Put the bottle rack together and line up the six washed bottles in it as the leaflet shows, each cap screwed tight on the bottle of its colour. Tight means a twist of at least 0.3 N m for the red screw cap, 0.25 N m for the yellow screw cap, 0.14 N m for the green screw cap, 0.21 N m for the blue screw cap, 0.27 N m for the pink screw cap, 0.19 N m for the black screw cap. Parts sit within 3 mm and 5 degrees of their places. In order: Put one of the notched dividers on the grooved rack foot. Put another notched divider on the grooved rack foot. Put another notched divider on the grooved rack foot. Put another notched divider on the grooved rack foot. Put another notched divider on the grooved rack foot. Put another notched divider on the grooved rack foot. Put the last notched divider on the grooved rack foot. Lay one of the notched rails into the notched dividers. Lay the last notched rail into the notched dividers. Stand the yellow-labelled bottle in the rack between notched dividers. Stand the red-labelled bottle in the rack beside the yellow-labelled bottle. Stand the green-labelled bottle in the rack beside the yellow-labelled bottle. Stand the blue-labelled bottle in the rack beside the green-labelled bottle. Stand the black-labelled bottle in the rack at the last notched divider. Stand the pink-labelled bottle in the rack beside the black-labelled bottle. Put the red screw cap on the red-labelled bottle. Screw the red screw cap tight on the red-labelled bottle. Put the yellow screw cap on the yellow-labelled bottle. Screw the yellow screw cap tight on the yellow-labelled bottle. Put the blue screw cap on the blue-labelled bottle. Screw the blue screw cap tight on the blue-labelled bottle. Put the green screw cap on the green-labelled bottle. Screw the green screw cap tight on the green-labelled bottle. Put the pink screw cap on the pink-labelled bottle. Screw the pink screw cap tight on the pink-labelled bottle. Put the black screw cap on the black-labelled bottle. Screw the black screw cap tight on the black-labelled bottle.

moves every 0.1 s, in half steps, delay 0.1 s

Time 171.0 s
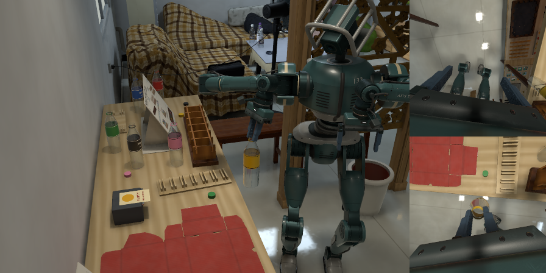C529 R538678569474595485453501588025e499643627 L625673535500600499401500515110e699630543

R500446500e500452497 L500446500e498450501
R500446500e500452497 L500446500e498452501
R500454500e502456499 L500454500e500456500
R500458500e500456500 L500458500e500458500
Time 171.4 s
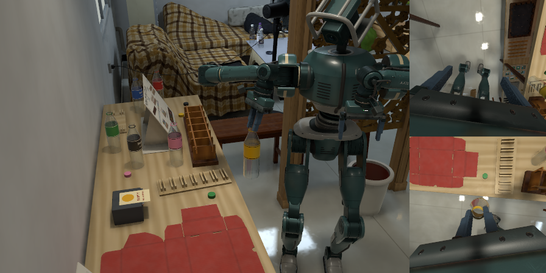C529 R538667569474595485453501588025e499634626 L625661535500600500401500515110e699620543

R500458500e500456500 L500458500e500458500
R500458500e500456500 L500458500e500458500
R500460500e500458500 L500460500e500458500
R500464500e500460500 L500464500e502460499
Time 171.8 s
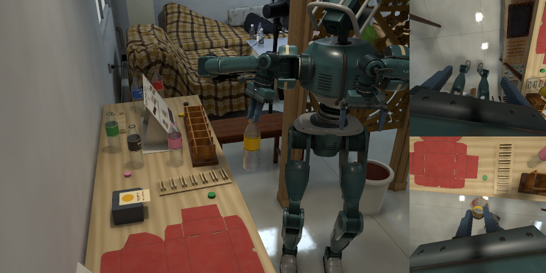C529 R538659569474595485453501588025e499624626 L625653535500600500401500515110e699611543

R500474500e500466503 L500476500e502468499
L500490500
hold
hold
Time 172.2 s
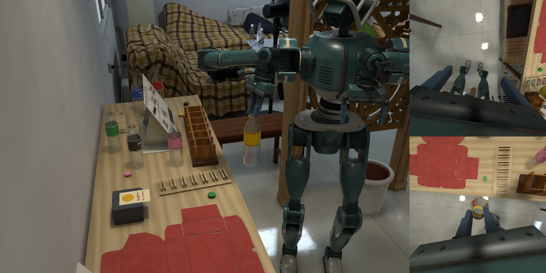C529 R538656569474595485453501588025e499620627 L625650535500600500401500515110e699607543

hold
hold
B500499499
R500500500 B499497496
B498493489
